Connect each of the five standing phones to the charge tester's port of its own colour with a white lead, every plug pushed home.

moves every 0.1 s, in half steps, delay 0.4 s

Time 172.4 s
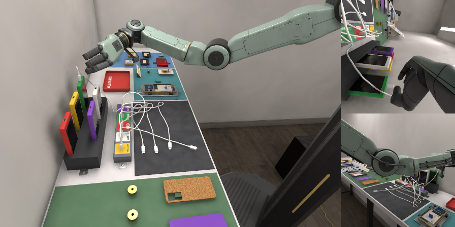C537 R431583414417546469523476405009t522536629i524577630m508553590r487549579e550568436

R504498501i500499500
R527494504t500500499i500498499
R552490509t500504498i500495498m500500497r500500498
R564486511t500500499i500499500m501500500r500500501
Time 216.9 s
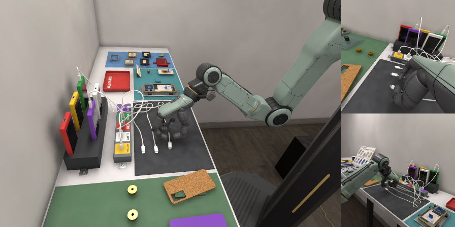C537 R509626376504592462400503496007t522537629i523576631m508552589r487548580e614611410

R500512500
R500526500501498498500
R500528500
R500524500
R502520501
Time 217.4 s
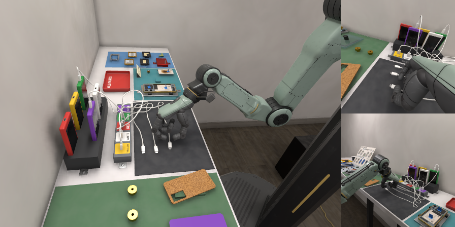C537 R509627376504593462400503496007t522537629i523576631m508552589r487548580e615611410

R500512500
R500506500
hold
hold
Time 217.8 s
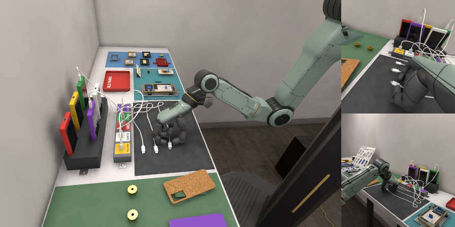C537 R509633376505593463400503495007t522537629i523576631m508552589r487548580e616612410

Rt500502500i501497500
Rt500504500i501496500
Ri500495500
Ri500496500
Rt499502500i500496500
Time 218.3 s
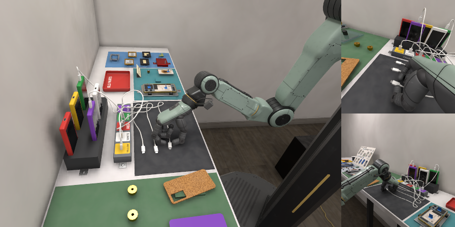C537 R509633376504593463400503495007t523537629i524575630m508552589r487548580e616612410

Rt499502500i500496500
Rt499503500i500496500
Rt500499500i500499500
Rt500502499i500498499m500500499r500500498
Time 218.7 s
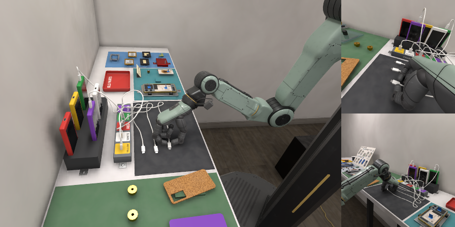C537 R509633376504593463400503495001t523541629i524571630m508552590r487548580e616612410

Rt500504498i501496498m500500496r500500496
Rt500505498i501495498
Rt500505498m500500496r500500496
Ri501495498m500500496r500500497
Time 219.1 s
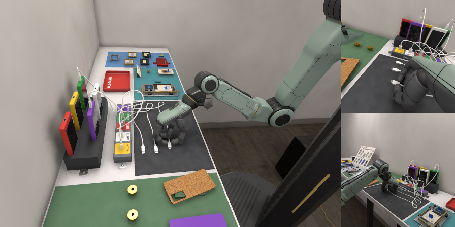C537 R509633376504593463400503495000t523541628i524569630m508552589r487548580e616612410

Rr500500497
Ri501494498m500500496r500501497
Rm500500496r500501497
hold
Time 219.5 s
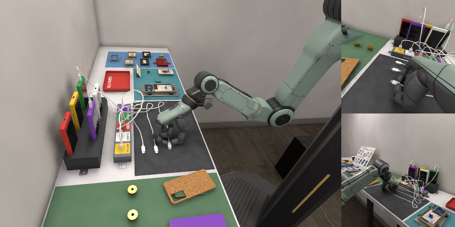C537 R509633377504593463400503495000t523542628i525569630m508552584r487548574e616612410

R503500500t501505498m501500497r500501497
R503496500m501501497r500501497
R500492500i500495497
R500486500t500503499i500497498m500501499r500502499
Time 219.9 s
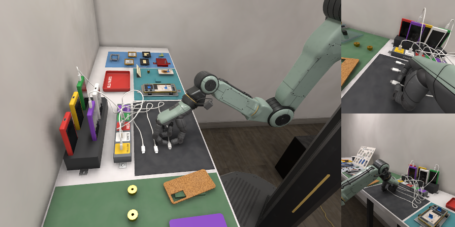C537 R509633377504593463400503496000t523542628i525568631m508552579r487549571e616612410

R500478500t500502499i500498498m500500501r500501501
R500478500m499500503r500500502
R500486500r500499503
R500492500m500500502
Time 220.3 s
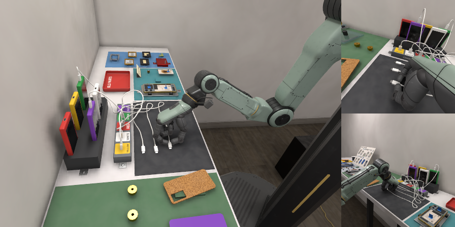C537 R509631377505593463400503495000t523542628i524568631m509553576r487551568e616612410

hold
hold
hold
R491494482500496500500t501503499i501496499
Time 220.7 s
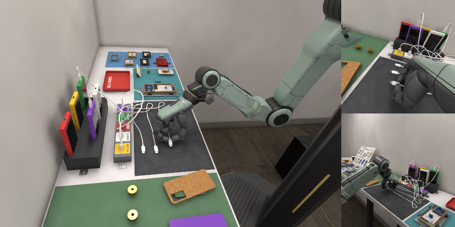C537 R509628377505593463400503495000t523542628i524569630m508553579r487550571e614611410

R482488462497492500500t501504499m500500499r500500499
R475486438496486499500r500500498
R472486417494478498500m500500498r500501498
R476490400494472498500t500505498i500495498
R484498394493470499500t500506497i500494497m500501498r500501499
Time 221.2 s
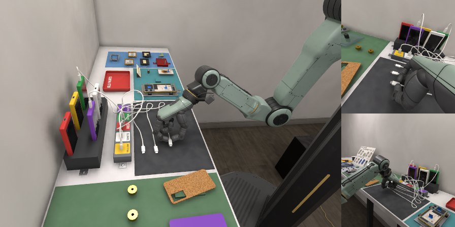C537 R508627374505593463400503493000t523542628i525568631m508553580r487550571e611611409

R498508398493474499500t501507497i501494496r500500499
R511518414493482499500i501493496
R517520441494490501500t501509496i502492495m500500499r500500499
R518516466i502491495
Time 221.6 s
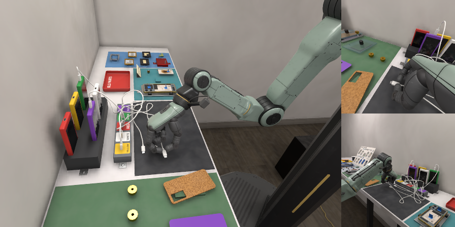C537 R503624355514591461403504476000t523542629i524568631m508553578r487551569e599607404

R510510485t501508496i502492496
R504504495t501505497i501495497
Rt500504498i500496498
hold
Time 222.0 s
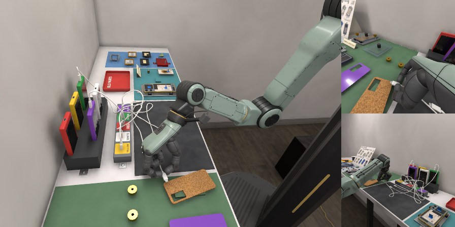C537 R505628338519589459407504464000t523542629i525568631m508554576r487551568e598607401

Rm500500501
Rt501505498
hold
R503502500
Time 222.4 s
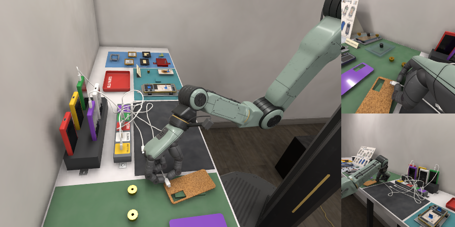C537 R506629337519589459407503464000t523542629i525568631m508554576r487551568e599607401

hold
R502502501
R502504501
hold
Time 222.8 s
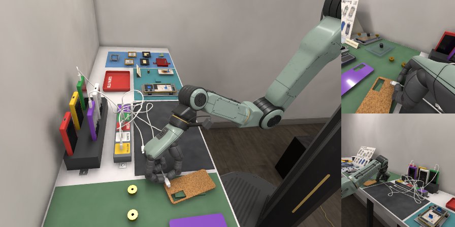C537 R506629337519589459407503464000t523542629i524568631m508554577r487551568e599607401

hold
hold
Rt500502499i500498499
Rt501500500i500499500
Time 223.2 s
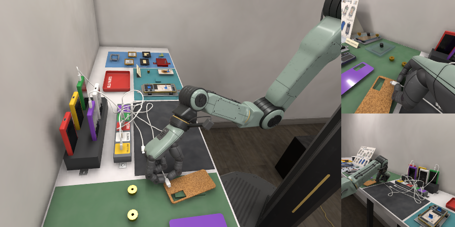C537 R506630337519589459407503464000t523542629i524568631m508554577r487551568e600607401

Rt500499500i500501500
hold
Rt500498500i500502500
Rt499496500i499505500m500499505r500498504
Rt499495500i499507500m500498508r500497507
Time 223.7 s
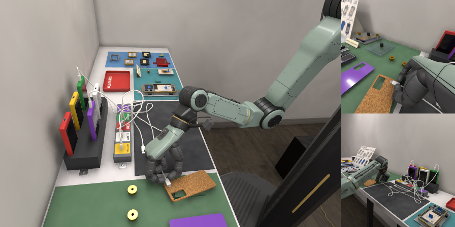C537 R506630337519589459407503464000t523542629i524568631m508554577r487551568e600607401

Rt499497500m500498509r500497508
Rt500499500m499500507r500499507
Rm499500505r500500505
hold
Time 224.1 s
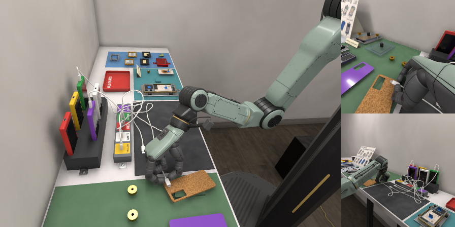C537 R506630337519589459407503464006t522538629i524573631m508553581r487549571e600607401

R500498500
Rr500500501
R499498502
R496498505499496502500
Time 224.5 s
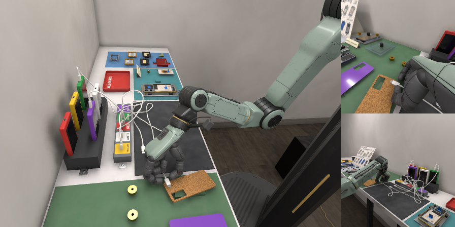C537 R506630337519589459407503464008t522537629i523576631m508552588r487548579e600607401

R494500511497490503500
R494504511496488502500
R495508509496490502500
R498510506
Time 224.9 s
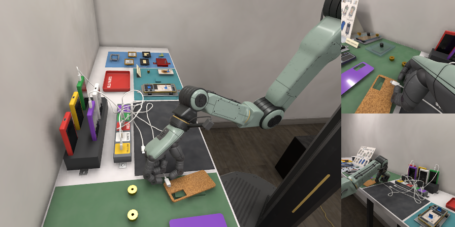C537 R506629337519589459407503464008t522537629i523576631m508552589r487548580e599607401

R500508503
R502506501
R500504500
hold
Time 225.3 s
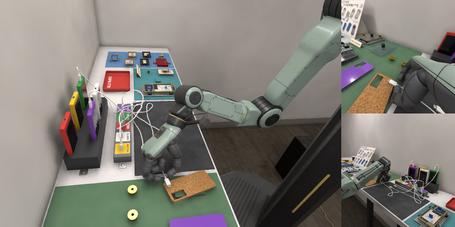C537 R505630339520589458410500457008t522537629i523576631m508552589r487548580e598607402

hold
hold
R503502500494504498500t500503500i501496500
R506506502488510495500t500504500i501494500
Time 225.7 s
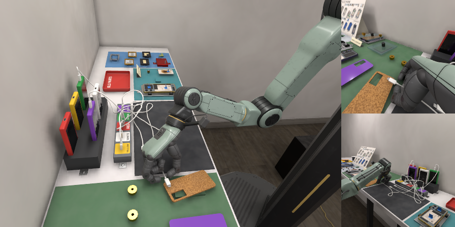C537 R505632339520588458410500457008t522537629i523576631m508552589r487548580e598607402

R505504504493508496500
R502500501t500502500i500494500
Rt500502500i500494500
Rt500502500i501494500
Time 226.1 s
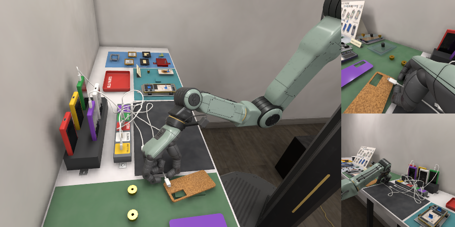C537 R506632339520586454408500460004t522539629i524573631m507552589r487548580e600607403

Rt500504499i501494499
Rt500504500i501495499
Rt500505500i501495499
Rt500505500i500500499
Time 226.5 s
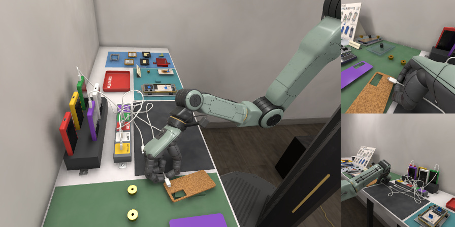C537 R506632339520586453408500461000t522542629i525566632m508552589r487548580e601608403

Rt500505499
Rt500506499
Ri500499499
Rt500505499
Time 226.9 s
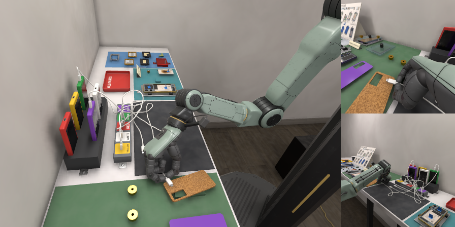C537 R506632339520586453408500461000t522545630i525563632m507552589r487548580e601608403

Rt500502498i500497498
R500496500t501504497i501494497m500500497r500501497
R500494500t501506496i501492496m501500496r500500496
R500492500
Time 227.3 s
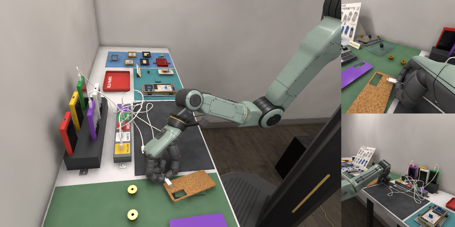C537 R506632339520586453408500461000t522549629i525566632m507552589r487548580e601608403

R500490500m500500496r500500497
Rm500500496r500500497
Rm500500496r500500497
R500498500m500500496r500501497
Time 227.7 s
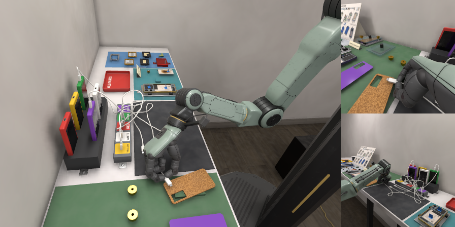C537 R506631339520586453408500461000t523549628i525564630m508552586r487548576e600608403

Rm500500496r500501497
R500500500m500500496r500501497
Rm500501497r500501497
Rr500501497
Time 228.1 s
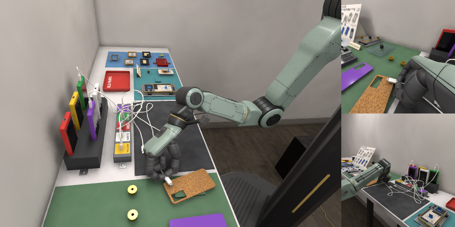C537 R506630339520586453408500461000t523549628i525564630m508552581r487549573e600607403

Rm500502499r500501498
Rm500501499r500501499
hold
hold
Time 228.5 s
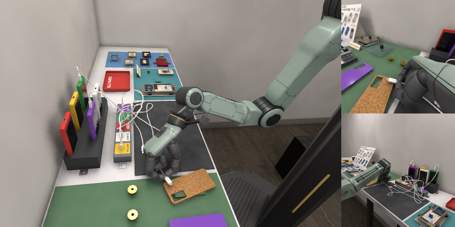C537 R506630339520586453408500461000t523549628i525564630m508553576r487551568e600607403

hold
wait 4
R497480503
R493456505503498505500
R482434506506490518500
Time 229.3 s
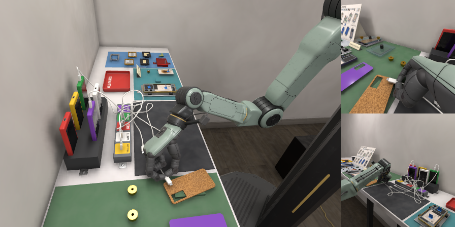C537 R506630339520586453408500461000t522549628i525563630m508554576r486551568e600607403

R469418506511484527500t501506497i501494497
R453412503516480537500t501507496i501493496
R443412500518476544500
R435418501520474548500t501508496i502492496
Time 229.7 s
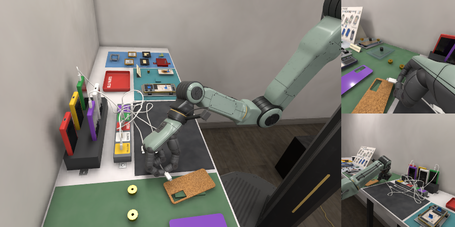C537 R504622340516588455409495458000t522549628i525563630m508554576r486551568e597606403

R431424503521472551500t501510495i502491495
R429432504521472551500t501511494i502490494
R429438504521472553500t501512493i501489493
R430444507521472553500
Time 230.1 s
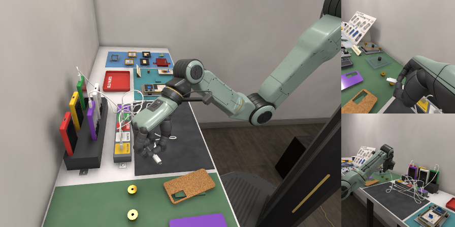C537 R490603341493595469423475441000t523549628i525563630m508554576r486551568e586601399

R430450510521472553500
R430456513521472553500t501512493
R430462515521472553500
R432468519521472551500
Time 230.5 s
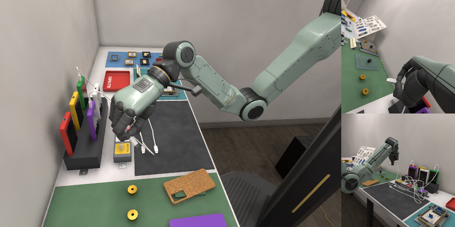C537 R471587343458588480456461419000t523550628i529562630m508554576r486551568e576595398

R435474522519474549500
R438482525519474546500
R440490526518476544500
R437496529515478541500
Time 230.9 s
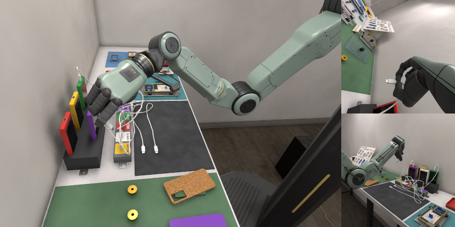C537 R456579346433572482486463408000t523550628i529562630m508554576r486551568e568590400

R431508534513482534500
R433518531509488523500
R451520522504494511500
R473518511
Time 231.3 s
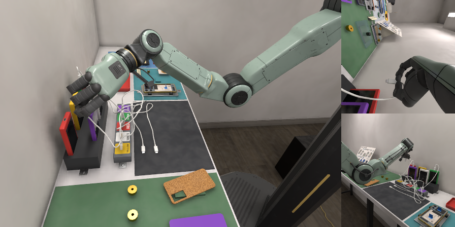C537 R442576352417550476514476404000t523550628i529562630m508554576r486551568e561584404

R489512504
R498508499
R500504500
R500504500
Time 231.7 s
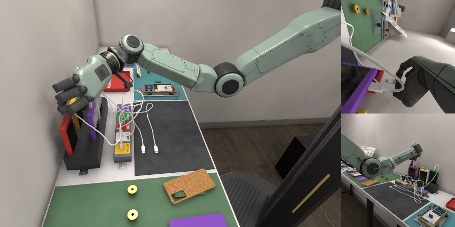C537 R430579357413542472522481404000t523550628i529562630m508554576r486551568e554577407

hold
hold
hold
hold
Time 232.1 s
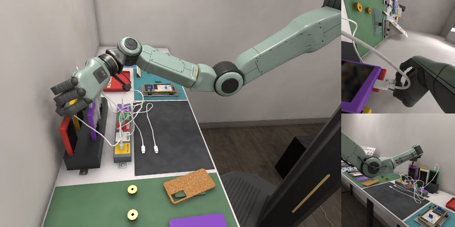C537 R430581357413542473521482404000t523550628i529562630m508554576r486551568e554577407

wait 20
R500500500500502500500
R498500499494512498500
R494498498488520495500
R493498496484524494500
R491498495484524494500
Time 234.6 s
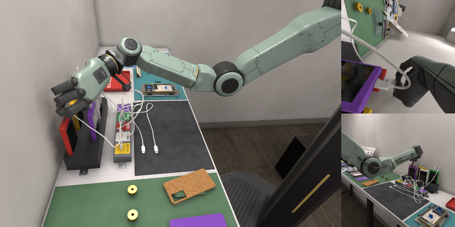C537 R430581357413542473521482404000t523550628i529562630m508554576r486551568e554577407

R495500496491516498500
R500500500497506500500
R500500503
hold
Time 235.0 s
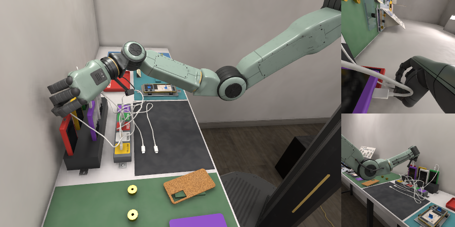C537 R428581356411543483504471404000t523550628i529562630m508554576r486551568e558581404

R500500500
hold
hold
hold
